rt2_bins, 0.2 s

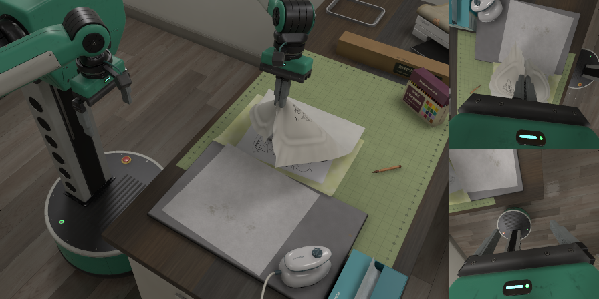R 473 -250 337, 0 0 -100, 0 -100 0, 110. L 746 47 283, 7 -24 -97, -100 -2 -7, 2. Camera 1073 -708 1015, -36 56 -75, 84 54 0

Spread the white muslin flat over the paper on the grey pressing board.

0 128 128 128 128 128 128 0 127 96 146 120 125 128 251
